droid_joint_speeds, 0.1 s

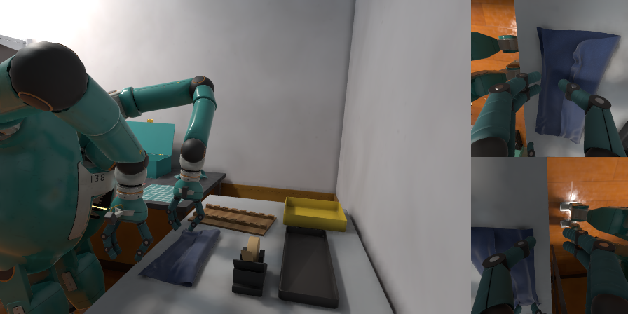R joints 103 56 -110 133 82 -58 -82, 285 -143 53, -7 0 -100, -100 3 7, 42, tips 0 -30 145, 12 28 147, -12 29 147. L joints 112 38 -115 109 -75 51 80, 364 59 52, -11 0 -99, 99 -3 -11, 26, tips 0 22 145, 12 -21 146, -12 -21 147. Torso joints 476. Base. Camera 640 -789 420, -15 98 -17, 99 15 5

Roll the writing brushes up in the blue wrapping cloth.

[-0.02, -0.14, 0.05, -0.22, 0.05, 0.04, -0.08, 0.74, 0.000, 0.016, 0.010, 0.000, -0.041, 0.010, 0.000, -0.027, 0.010, 0.16, -0.05, -0.29, 0.17, -0.15, -0.28, 0.17, 0.79, 0.000, 0.000, 0.000, 0.000, 0.000, 0.000, 0.000, 0.000, 0.000, 0.004, 0.000, 0.000, 0.00]
